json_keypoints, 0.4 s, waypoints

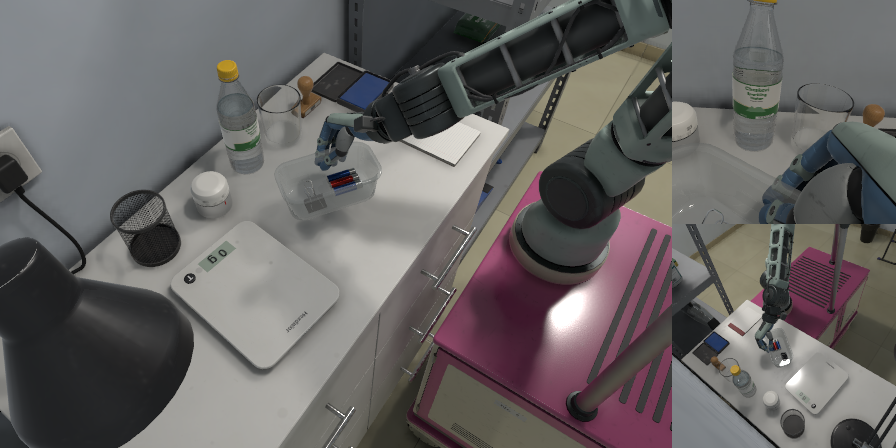R 633 222 87, 22 48 -85, 91 -41 0, 0, tips 14 34 104, 17 44 105, 4 42 105, -10 40 101, -23 40 92. Camera 264 694 710, 36 -48 -80, -82 -58 -2
{"arm": {"points": [606.7, 164.1, 188.3, 624.2, 226.5, 86.8, 642.5, 218.2, 86.8], "thumb": [14.0, 34.3, 104.0], "index": [17.3, 44.0, 105.4], "middle": [3.7, 42.1, 105.0], "ring": [-10.2, 40.1, 101.3], "little": [-22.7, 40.0, 92.1]}}

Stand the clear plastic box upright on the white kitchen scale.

{"arm": {"points": [598.6, 254.4, 198.8, 614.7, 316.1, 96.6, 633.0, 307.9, 96.6], "thumb": [17.4, 70.8, 79.0], "index": [15.6, 19.5, 91.4], "middle": [4.3, 29.9, 97.8], "ring": [-10.2, 38.2, 100.3], "little": [-22.6, 39.9, 92.1]}}
